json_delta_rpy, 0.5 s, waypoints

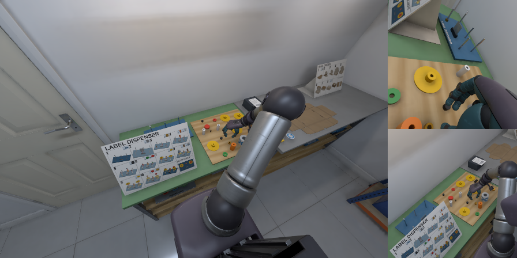R 430 -302 89, 0 0 -100, 64 76 0, 28, tips 15 25 124, 24 68 125, 6 68 125, -10 40 66, -22 39 60. Base. Camera 14 122 763, 62 -25 -75, -37 -93 0

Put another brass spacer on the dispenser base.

{"arm": {"position": {"x": -13.4, "y": -11.9, "z": -4.0}, "rotation": {"roll": -0.4, "pitch": 0.2, "yaw": -1.2}, "thumb": {"thumb_x": 0.2, "thumb_y": 0.4, "thumb_z": 0.0}, "index": {"index_x": 0.0, "index_y": 0.1, "index_z": 0.0}, "middle": {"middle_x": 0.0, "middle_y": 0.1, "middle_z": 0.0}, "ring": {"ring_x": 0.0, "ring_y": 0.2, "ring_z": 0.0}, "little": {"little_x": 0.2, "little_y": 0.0, "little_z": 0.0}}, "base": {"forward": -0.3, "left": -0.2, "turn_left": 0.0}}
